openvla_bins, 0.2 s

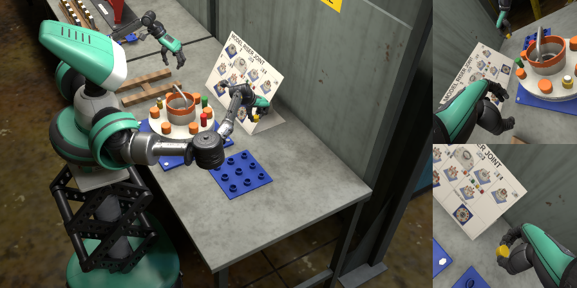R 155 -107 1851, 3 72 69, 72 -50 49, 19, tips 15 30 124, 23 65 125, 6 64 125, -10 43 56, -22 42 51. L -192 -352 2040, 0 71 70, -93 -25 25, 41, tips 15 -19 124, 24 -74 126, 7 -75 126, -10 -40 66, -21 -39 60. Base. Camera 2220, -1 -72 -70

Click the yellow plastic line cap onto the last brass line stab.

91 108 127 128 111 114 10 128 128 128 128 128 128 128 128 128 128 128 128 128 128 128 128 128 129 128 128 128 109 128 128 128 128 128 128 128 128 128 128 128 128 128 128 128 128 128 128
